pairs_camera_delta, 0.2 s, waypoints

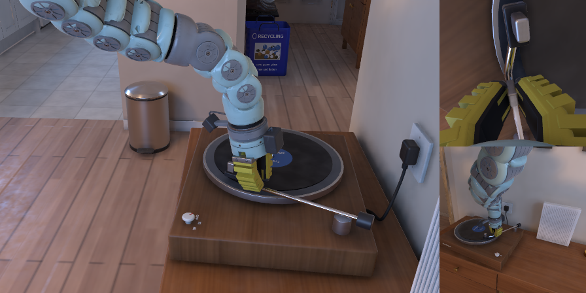R 69 59 834, 19 85 50, 48 -52 71, 6. Camera 1345, 1 -88 -48

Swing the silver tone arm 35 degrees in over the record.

position x=+11 y=-10 z=+21 rotation rx=+0.2 ry=+7.4 rz=+4.4 grip=-5
